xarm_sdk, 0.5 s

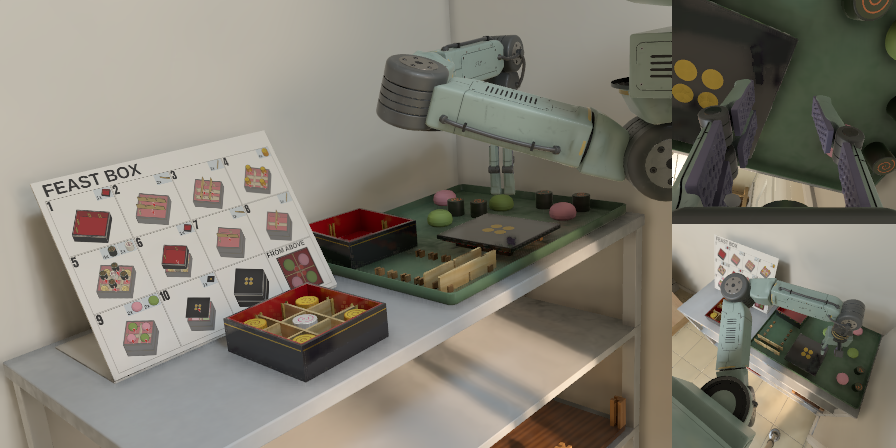R 605 -175 102, 1 -3 -100, 37 -93 4, 46. Base. Camera -222 1027 458, 71 -64 -28, -69 -72 -10
arm.set_servo_cartesian([604.5, -174.9, 102.2, 177.9, 0.1, 21.4])
arm.set_gripper_position(326)
base.move(0.0, 0.0, 0.0)

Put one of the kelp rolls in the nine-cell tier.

arm.set_servo_cartesian([615.3, -296.9, 96.7, 176.9, 0.1, 7.0])
